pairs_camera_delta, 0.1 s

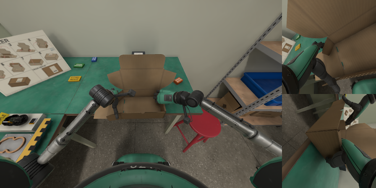R 121 33 590, -1 0 100, -100 -1 -1, 5, tips 13 37 122, 21 57 124, 4 57 124, -12 60 121, -27 59 109. L -135 65 528, 1 69 72, 20 71 -68, 96, tips 16 35 108, 22 -128 110, 4 -130 108, -12 -131 105, -31 -125 83. Base. Head 0 46. Camera 1310, 0 -62 -79

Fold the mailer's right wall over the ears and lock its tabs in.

R: position x=+1 y=+6 z=+10 rotation rx=-0.5 ry=+0.1 rz=-0.2 grip=-5 thumb thumb_x=+3 thumb_y=+6 thumb_z=-2 index index_x=+0 index_y=-1 index_z=+0 middle middle_x=+0 middle_y=-3 middle_z=-1 ring ring_x=+0 ring_y=+0 ring_z=+0 little little_x=+0 little_y=+0 little_z=+0 | L: position x=+1 y=+2 z=+4 rotation rx=+0.1 ry=-0.2 rz=+0.3 thumb thumb_x=+2 thumb_y=-1 thumb_z=+1 index index_x=+1 index_y=+1 index_z=+1 middle middle_x=+0 middle_y=+0 middle_z=+0 ring ring_x=+0 ring_y=+0 ring_z=+0 little little_x=+0 little_y=+0 little_z=+0 | base forward=+0 left=+0 turn_left=+0.0
